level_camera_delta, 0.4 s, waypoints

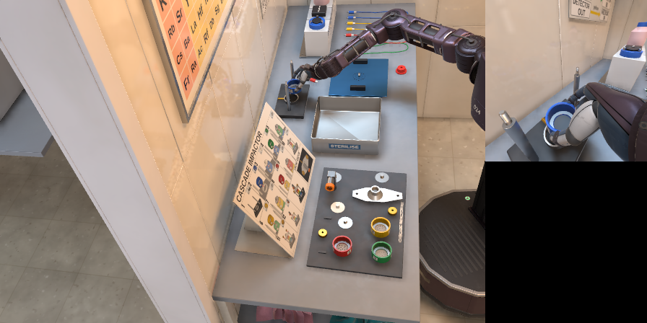R 2 1301 1581, -65 76 -9, -14 0 99, 35, tips 12 7 104, 13 72 105, 5 38 52, -9 36 47, -18 35 43. Base. Camera 2142, -11 73 67, 99 15 0

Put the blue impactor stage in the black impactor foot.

R484534499500500500485t502519498i501481498m500500500r501499500l501499500
